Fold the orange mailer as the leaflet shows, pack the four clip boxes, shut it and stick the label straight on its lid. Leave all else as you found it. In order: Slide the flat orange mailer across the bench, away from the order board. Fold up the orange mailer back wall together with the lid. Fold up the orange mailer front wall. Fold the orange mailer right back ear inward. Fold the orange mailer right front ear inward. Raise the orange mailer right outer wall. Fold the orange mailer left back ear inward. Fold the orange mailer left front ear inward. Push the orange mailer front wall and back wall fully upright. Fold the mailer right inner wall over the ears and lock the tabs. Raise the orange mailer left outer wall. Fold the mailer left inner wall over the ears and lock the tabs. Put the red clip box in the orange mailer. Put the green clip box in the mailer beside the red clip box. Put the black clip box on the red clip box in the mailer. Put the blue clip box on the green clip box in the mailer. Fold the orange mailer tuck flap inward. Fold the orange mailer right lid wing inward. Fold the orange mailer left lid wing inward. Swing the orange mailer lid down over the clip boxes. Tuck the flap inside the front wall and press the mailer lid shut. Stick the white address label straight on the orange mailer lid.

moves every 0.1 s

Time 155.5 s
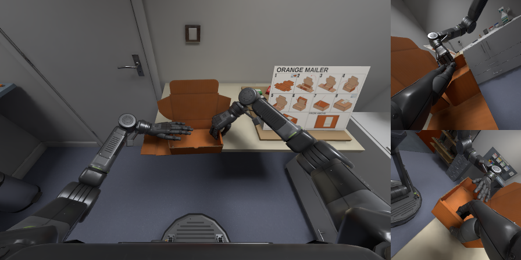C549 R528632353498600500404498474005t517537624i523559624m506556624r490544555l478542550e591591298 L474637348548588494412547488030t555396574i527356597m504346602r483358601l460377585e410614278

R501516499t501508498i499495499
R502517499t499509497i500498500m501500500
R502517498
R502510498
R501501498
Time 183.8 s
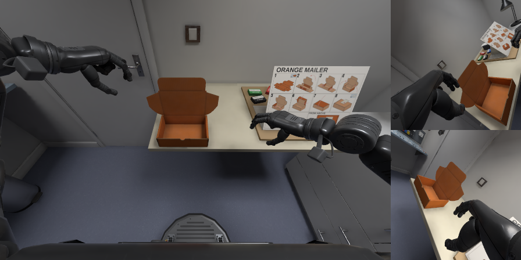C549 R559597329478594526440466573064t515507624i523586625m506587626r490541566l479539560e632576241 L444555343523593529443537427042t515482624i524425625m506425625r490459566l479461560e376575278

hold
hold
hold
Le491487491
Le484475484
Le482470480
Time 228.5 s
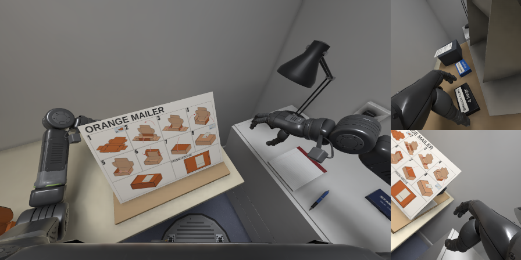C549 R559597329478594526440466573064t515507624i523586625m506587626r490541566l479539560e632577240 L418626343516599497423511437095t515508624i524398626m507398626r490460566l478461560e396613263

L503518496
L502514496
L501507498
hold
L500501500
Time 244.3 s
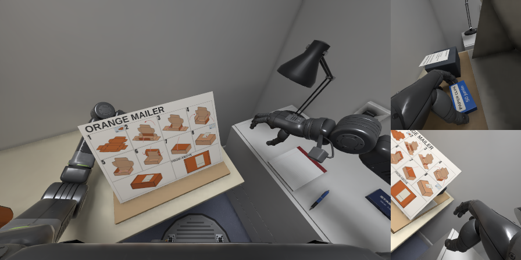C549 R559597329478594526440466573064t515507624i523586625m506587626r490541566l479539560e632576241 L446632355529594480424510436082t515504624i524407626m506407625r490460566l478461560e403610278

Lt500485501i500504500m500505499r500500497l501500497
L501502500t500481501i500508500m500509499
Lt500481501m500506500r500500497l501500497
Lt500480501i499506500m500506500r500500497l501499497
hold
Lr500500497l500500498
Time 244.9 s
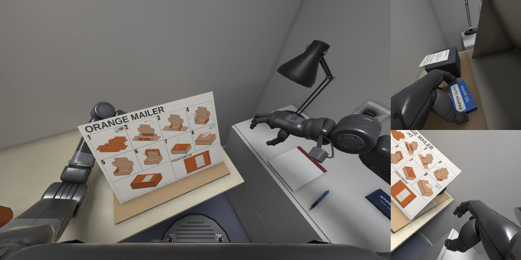C549 R559597329478594526440466573064t515507624i523586625m506587626r490541566l479539560e632576241 L446632355528594480424509436076t515502624i523411625m506411625r490460561l479460555e403610278

Ll500500498
Lr500499497l500500498
L498494502
L495481505
L491468508t500483500i500508500m500507499r500499498l500499499
L489462509
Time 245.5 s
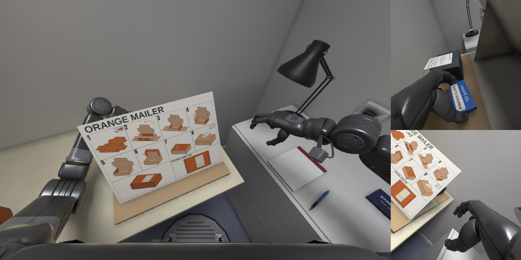C549 R559597329478594526440466573064t515507624i523586625m506587626r490541566l479539560e632576240 L445625356529594480424510436076t515500624i523410625m506410625r490459557l479460552e402608280

L488462507501497497500
L485463505501493495500m500508500r499499499l500499499
L483466502502489493500e494498496
L483471500502486492500
L483475498503484491500
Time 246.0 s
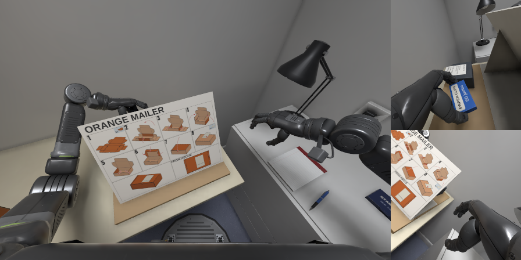C549 R559597329478594526440466573064t515507624i523586625m506587626r490541566l479539560e632576240 L438608359540591488435518426076t515500624i524410625m506410625r490458556l478458551e399605281

L483476497504484491500
L483475497505484491500
L483475497505484491500
L482477494506484492500
L481478490506484492500t502483501r500499500
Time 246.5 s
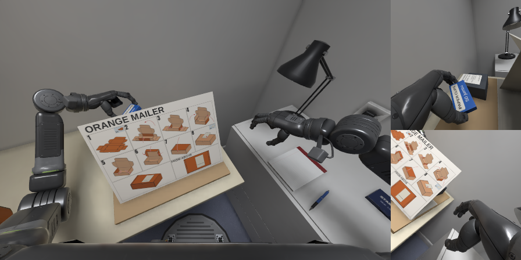C549 R559597329478594526440466573064t515507624i523586625m506587626r490541566l479539560e632576240 L429595358555583510463534413076t515500624i524410625m506410625r490458556l478458551e395609271

L480479482507485493500
L479481473508485495500
L477485463508485496500
L478491455506487498500e507518455
L479496450505489499500e512517454
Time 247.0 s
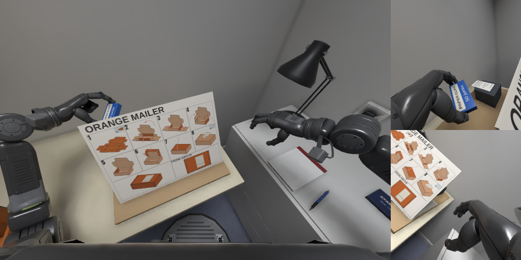C549 R559597329478594526440466573064t515507624i523586625m506587626r490541566l479539560e632577240 L419586346556576534489547413076t516500624i524410625m506410625r490457556l478458551e396617252

L481501449504492500500e514515453
L483504449503494501500e516512455
L484507449502495502500e519510456
L485508449501496502500e521508458
L486510448500498503500e523505459
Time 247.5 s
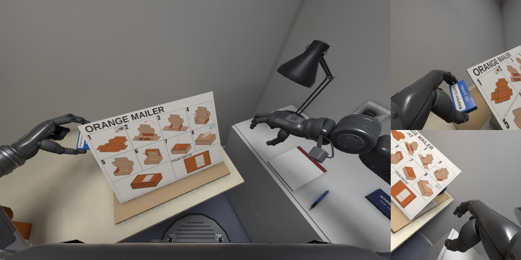C549 R559597329478594526440466573064t515507624i523586625m506587626r490541566l479539560e632576241 L408587317548574547501553415076t516501624i524410625m506410625r490457556l478458551e405623228

L486511448500498503500e525503461
L486512450500498503500e526502463
L486512450500499502500e526500466
L486512450499499502500e525497469
L485513451499498502500
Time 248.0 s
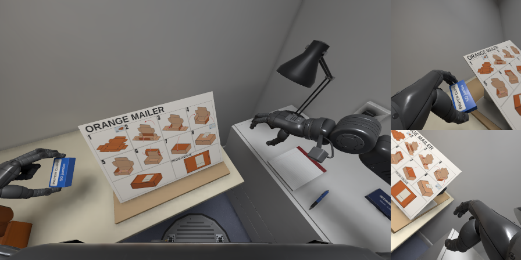C549 R559597329478594526440466573064t515507624i523586625m506587626r490541566l479539560e632576241 L400593290542576550503554416076t516501624i524410625m506410625r490457556l478458551e419624209

L483513451498498503500
L481513451498497502500
L480513452497496502500
L478514454496496502500
L475514456495495502500
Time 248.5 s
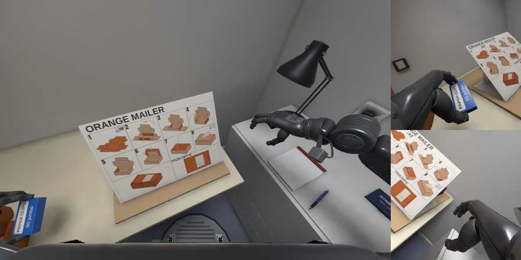C549 R559597329478594526440466573064t515507624i523586625m506587626r490541566l479539560e632577241 L390600265535580549507550414076t516501624i524410625m506410625r490457556l478458551e428619196

L471514458493494501500e500490484
L467514461491492500500t500483500
L464513469489491500500
L460512477487489499500
L459512484486488498500
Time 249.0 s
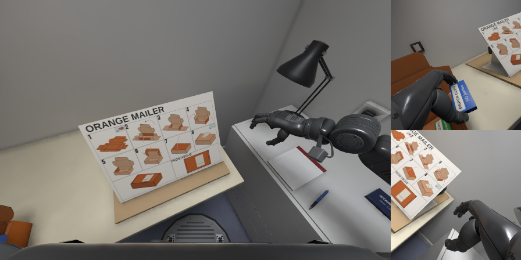C549 R559597329478594526440466573064t515507624i523586625m506587626r490541566l479539560e632577242 L372607246527587540520536409076t516500624i524410625m506410625r490457556l478458551e425613188

L459511490486488497500
L459510493486488496500
L459510493486487495500
L469508495490490496500
L484503498495495498500
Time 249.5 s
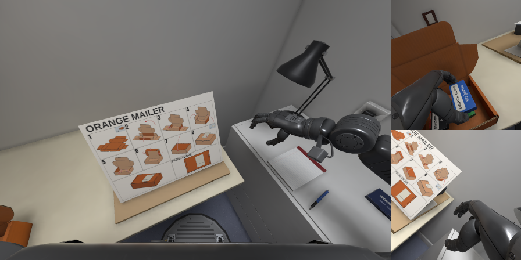C549 R559597330478594526440466573064t515507624i523586625m506587626r490541566l479539560e633577241 L352613240527593525541512410076t515500624i524410625m506410625r490457556l478458551e412604185

hold
hold
hold
L501499501500500501500
L500502502
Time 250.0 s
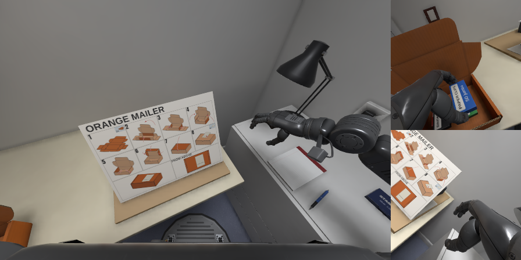C549 R559597329478594526440466573064t515507624i523586625m506587626r490541566l479539560e632577241 L351613240527593524542511410076t515500624i524410625m506410625r490457556l478458551e411604185

L499514505
L499526507499500500500
L499532505
L499531503
L500525501
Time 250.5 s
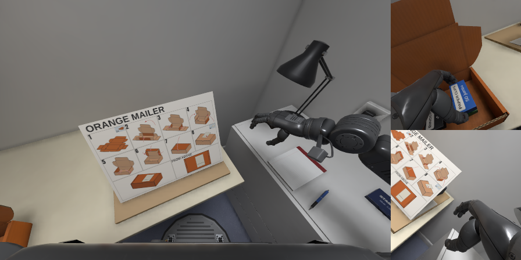C549 R559597329478594526440466573064t515507624i523586625m506587626r490541566l479539560e632577241 L350626242527594523542510410076t515500624i524410625m506410625r490457556l478458551e414608187

L500518501
L501509500
hold
L500501501
L500501501
L500499501
hold
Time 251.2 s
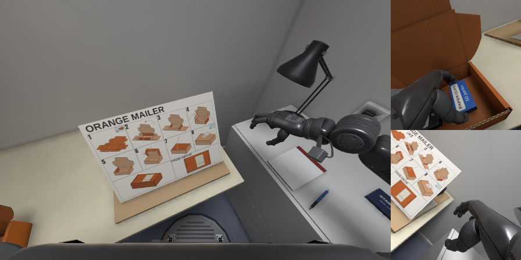C549 R559597329478594526440466573064t515507624i523586625m506587626r490541566l479539560e632577241 L350630242526594523542510410076t516500624i524410625m506410625r490457556l478458551e416609188

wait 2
Lt500486501i500507501m500507499
L500500501t500494501i500503501m500503500
Lt500501500i500499500m500499500
Lt500501500
Lt500501500i500498500m500498500
Lt500502500i500498500m500498500
Lt500504500i500495500m500495500
Lt500505500i500492500m500492500r500501502l500501501
Lt499503500i500494500r500502506l500502505
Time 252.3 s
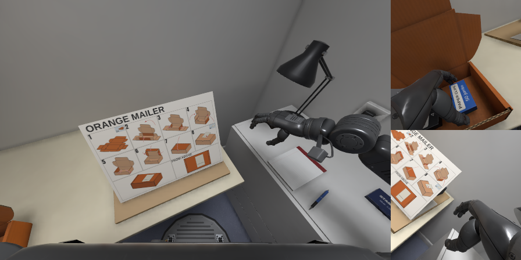C549 R559597329478594526440466573064t515507624i523586625m506587626r490541566l479539560e632577241 L350631242526594523542510410091t516507624i524400625m507402625r490458557l478459551e416609188

Lt499500500r500501504l500501504
Lr500503504l501501506
Lr500502504
Ll501501504
Ll500500502
L500498501r500499502
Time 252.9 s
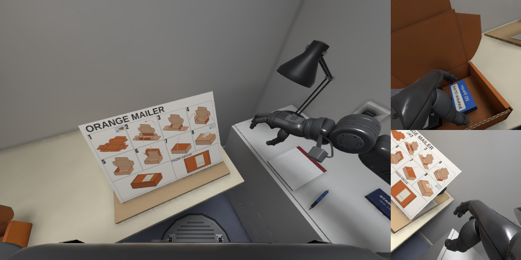C549 R559597329478594526440466573064t515507624i523586625m506587626r490541566l479539560e632577241 L350631242526594523542510410092t515506624i524399625m507400625r490461564l479461559e416610188

L500488501
L500474501
L501464501
L502461501500501501500
L507466502501505504500
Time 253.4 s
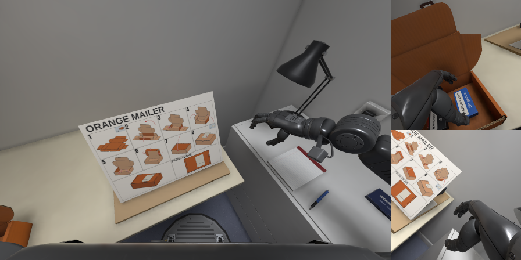C549 R559597329478594526440466573064t515507624i523586625m506587626r490541566l479539560e632577241 L350620242526594523542511410092t515506624i524399625m507400625r490460566l478461560e412605185

L514475503502510507500
L520481504502514509500
L524484505503515510500
L527485506504515510500
L528484506505515510500
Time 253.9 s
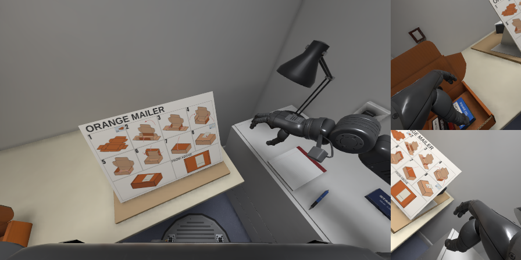C549 R559597329478594526440466573064t515507624i523586625m506587626r490541566l479539560e632577241 L359608243517596523521519404092t515506624i524399625m507400625r490460566l478461560e415605184

L529483506505516510500
L528483506506515509500
L527484506507515508500
L526485505508514508500
L517490504506510505500
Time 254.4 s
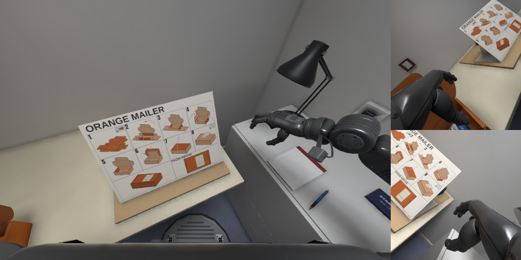C549 R559597329478594526440466573064t515507624i523586625m506587626r490541566l479539560e632577241 L375599246506595531487532406092t515506624i524399625m507400625r490460566l478461560e420608184

L507496502
hold
L499500501500500500500
hold
hold
L500499502 B499502501
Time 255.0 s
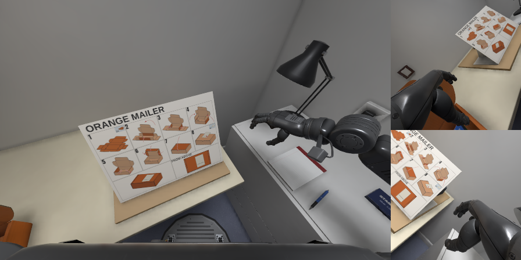C549 R559597329478594526440466573064t515507624i523586625m506587626r490541566l479539560e632577241 L377598246505594533483534407092t515506624i524399625m507400625r490460566l478461560e420608184

B496508504
B491514507
B487521510
B484527513
B480533517
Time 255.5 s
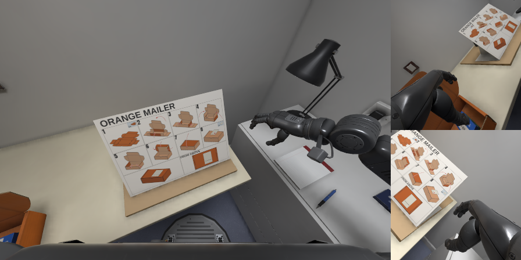C549 R559597329478594526440466573064t515507624i523586625m506587626r490541566l479539560e631576241 L376597246505594533483534407092t515506624i524399625m507400625r490460566l478461560e419608184

B477538520
B474543522
B471548524
B468552525
B466556528
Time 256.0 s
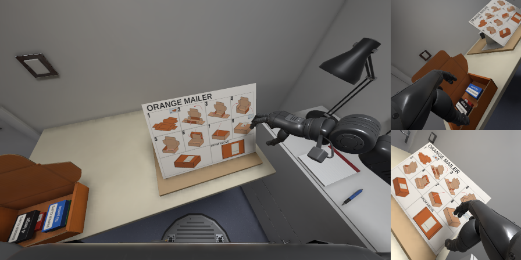C549 R559597329478594526440466573064t515507624i523586625m506587626r490541566l479539560e632576241 L376597246505594533483534407092t515506624i524399625m507400625r490460566l478461560e419608184

B464558529
B462560531
B461561531
B461562532
B461563531
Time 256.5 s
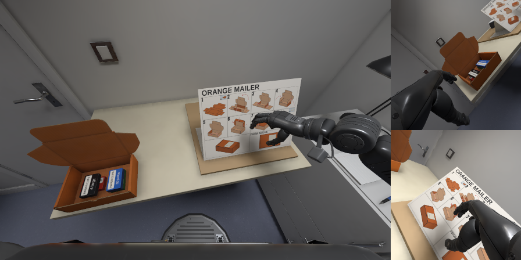C549 R559597329478594526440466573064t515507624i523586625m506587626r490541566l479539560e632576241 L377598246505594533483534407092t515506624i524399625m507400625r490460566l478461560e420608184

B462562531
B463560531
B463559530
B465556528
B467554527
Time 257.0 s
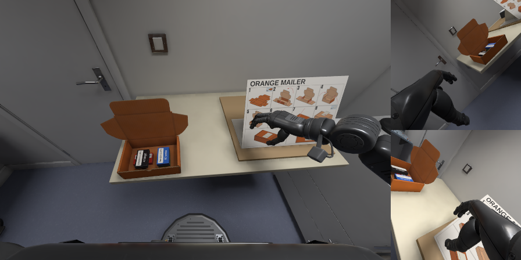C549 R559597329479594526440466573064t515507624i523586625m506587626r490541566l479539560e630576241 L377598246506594533483534407092t515506624i524399625m507400625r490460566l478461560e418608182

B470550525
B472545523
B475541521
B478536518
B482530515
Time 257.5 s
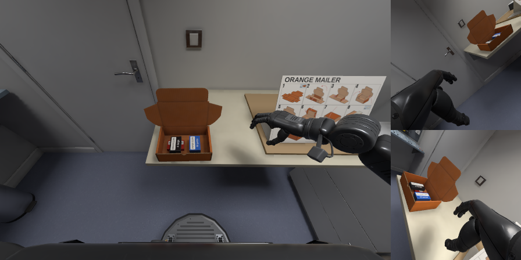C549 R560597330479594526440466573064t515507624i523586625m506587626r490541566l479539560e633577242 L377598247506594534483534408092t515506624i524399625m507400625r490460566l478461560e421608185

B486524512
B490517509
B493511505
hold
hold
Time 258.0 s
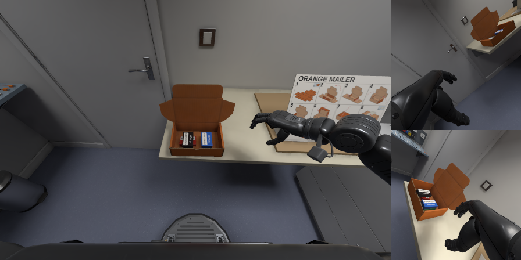C549 R560597330479594526440466573064t515507624i523586625m506587626r490541566l479539560e633577242 L377598247506594533483534407092t515506624i524399625m507400625r490460566l478461560e421608185

hold
hold
hold
hold
R494483513502505502500t500495500i500505500m500504500 L498497515498507500500t500493500i500505500m500505500
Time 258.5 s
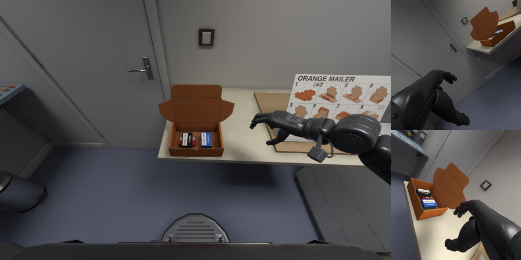C549 R559597329478594526440466573064t515507624i523586625m506587626r490541566l479539560e632577241 L377598246505594533483534407092t515506624i524399625m507400625r490460566l478461560e420608184

R490467526505510505500t500493500i500507500m500506500 L497493530496515500500t500487500i500511500m500511500
R487459533507512506500 L496491538495519501500t500487500i500511500m500512500
R485460533507513505500 L495492538495519501500t500487500i500511500m500512500
R485460531507513505500 L496492536495518501500t500486500i500512500m500512500
R484460528508513505500 L497492535495518502500t500487500i500511500m500512500
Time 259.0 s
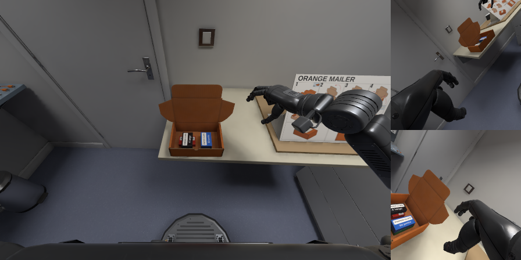C549 R553578344477588541460453579077t515500624i523593625m506593626r490541566l479539560e626584261 L375594263513597522455526415056t515487624i524417626m507417625r490460566l478461560e398600191

R481461525508514504500 L498491535496518502500t500489500i500512500m500512500
R477461522509515502500 L499491537497518502500t500501500i500501500m500501500
R470463517509515501500 L501492539497519502500t500496499i499503499m500503499r500500499l501500499
R465466511508516500500 L504492541498519502500t500499500i500505500m500505500r500500501l501500500
R460470504508516499500 L511493544499518500500t500497500i500505500m500505500r500500501
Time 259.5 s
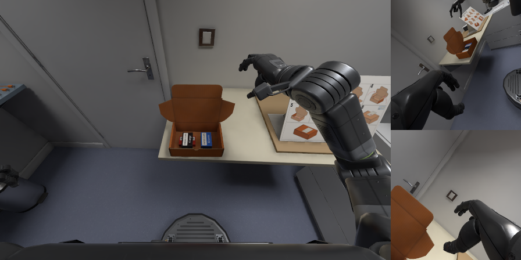C549 R540558355487580558483441579078t515500624i523593625m506593626r490541566l479539560e607586290 L376590282515598511427519434036t515478624i524427625m507427625r490460565l479461559e378589207

R457476499508516498500 L519495545501516498500t500498500i500504500m500504500
R457486498510515498500 L527497545503514496500t500497500e481480528
R460497501512513499500 L533499543505512494500t501492499i499504499m500504499r500500498l500500498
R470513508515509500500 L538501538506508492500t500502500i500499500m499500500r500500499l500501500
R478526515517506501500 L543503535507505490500t500497500i500502500m500502500l500500499
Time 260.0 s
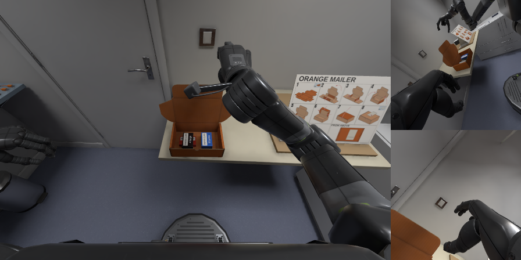C549 R519553356505567574500426567078t515500624i523593625m506593626r490541566l479539560e583584307 L390590304526596510416528454026t515473624i523432625m506433625r490460565l479461559e369580222

R488537520518502501500e507528482 L546504531507503488500t500502501i501499501m500498501r500500501l500500501e497499512
R493542523518498501500e516527477 L547505529507501487500e499502510
R496545525518496501500e516526475 L547507526508498486500i500499500e502508507
R496543523517496501500e510523478 L548508524509497486500t500501500e504513506
R498527514511497501500e505513488 L549508522509497486500
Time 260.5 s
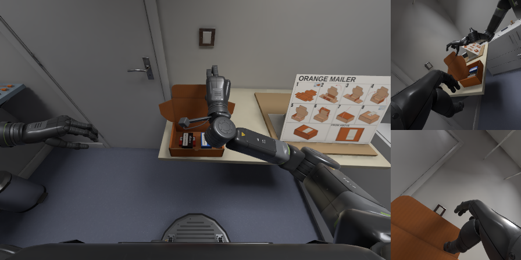C549 R514574369502541591500409541078t515500624i523593625m506593626r490541566l479539560e587598296 L415593319546586521424551460029t515475624i524431625m506431626r490460566l479461560e368581228

R500509505 L549509521509496486500
L550510521509496486500
L551509520509496488500
L552509520508497490500
L552510520507498491500e519531520
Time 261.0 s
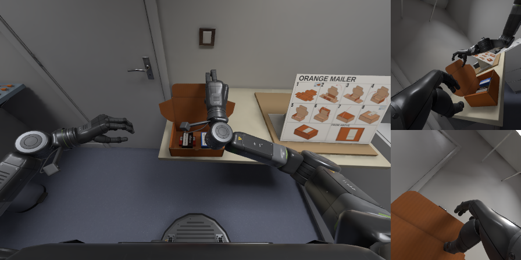C549 R513576370501538593500407538078t515500624i523593625m506593626r490541566l479539560e588598295 L441598330562571535439571465030t515475624i524431625m506431626r490460566l479461560e373593235

L552511519507498494500
L552512518506499498500
L549511515504502504500
L543511512502505511500
L531509506501507515500
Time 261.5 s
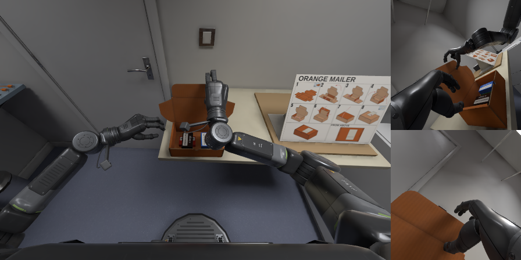C549 R513576370501538593500407538078t515500624i523593625m506593626r490541566l479539560e588599295 L465605339561570538436571472030t515475624i524431625m506431626r490460566l479461560e380602251

L520506502500507516500
R501499499 L513504499500507517500
L509504497501507518500
L506504496502507518500
L506504496502508517500
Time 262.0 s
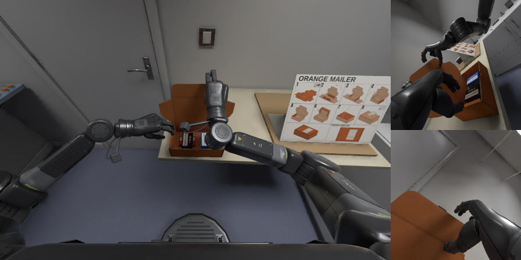C549 R513576370501538593500407538078t515500624i523593625m506593626r490541566l479539560e588599295 L470610339543584533416550481030t515475624i524431625m506431626r490460566l479461560e379595264

L506504496503508517500
L506504496504508517500
L505504495504509516500
L505505495504509516500
L504507497505508514500
